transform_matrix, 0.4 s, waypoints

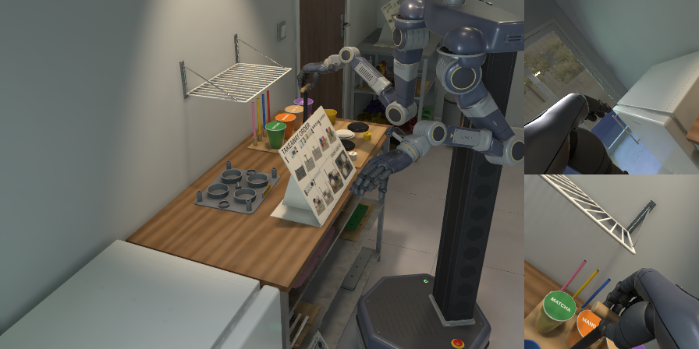R 417 -498 276, 33 -18 -93, 82 -43 38, 13, tips 16 32 124, 22 59 125, 4 60 125, -13 60 122, -28 57 110. L 361 388 286, 43 25 -87, -75 -43 -50, 96, tips 15 12 123, 21 -106 124, 4 -106 125, -13 -107 122, -28 -104 102. Base. Camera 680 1563 1009, -3 -88 -48, -100 6 -5
right matrix: 0.469 0.818 0.332 0.417 0.883 -0.432 -0.182 -0.498 -0.005 0.379 -0.925 0.276; gripper: 0.013; thumb: 0.016 0.032 0.124; index: 0.022 0.059 0.125; middle: 0.004 0.060 0.125; ring: -0.013 0.060 0.122; little: -0.028 0.057 0.110
left matrix: 0.497 -0.752 0.433 0.361 -0.868 -0.429 0.251 0.388 -0.003 -0.500 -0.866 0.286; gripper: 0.096; thumb: 0.015 0.012 0.123; index: 0.021 -0.106 0.124; middle: 0.004 -0.106 0.125; ring: -0.013 -0.107 0.122; little: -0.028 -0.104 0.102
base: 0.000 0.000 0.000

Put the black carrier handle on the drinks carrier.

right matrix: 0.391 0.853 0.347 0.486 0.920 -0.361 -0.150 -0.362 -0.003 0.378 -0.926 0.251; gripper: 0.000; thumb: 0.017 0.049 0.118; index: 0.021 0.048 0.121; middle: 0.004 0.056 0.124; ring: -0.013 0.058 0.121
left matrix: 0.497 -0.752 0.434 0.361 -0.868 -0.430 0.250 0.389 -0.002 -0.500 -0.866 0.286
